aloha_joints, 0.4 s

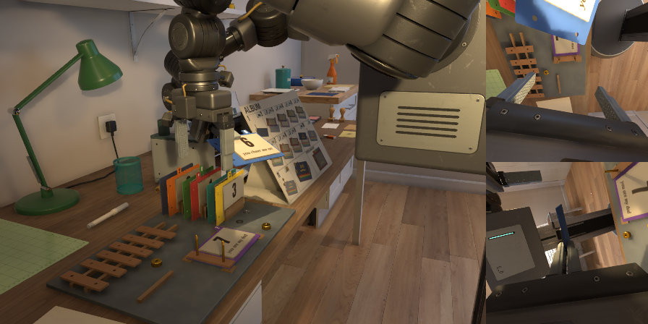R joints 99 -7 -134 60 -57 96 82, 437 1 228, -88 28 -38, 38 -5 -92, 5. L joints 118 22 -114 130 -64 12 92, 408 152 230, 0 -1 -100, -97 24 -1, 110. Torso joints 711. Base. Camera 9 701 422, 48 -83 -29, -87 -49 -2
[2.065, 0.375, -1.985, 2.261, -1.110, 0.212, 1.599, 1.00, 1.723, -0.121, -2.330, 1.043, -1.003, 1.684, 1.433, 0.04, 0.711, 0.000, 0.000, 0.000]

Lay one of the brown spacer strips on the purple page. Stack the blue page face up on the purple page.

[2.117, 0.262, -1.911, 2.219, -1.103, 0.305, 1.556, 1.00, 1.565, -0.073, -2.180, 0.999, -0.853, 1.798, 1.727, 0.00, 0.711, 0.000, 0.000, 0.000]
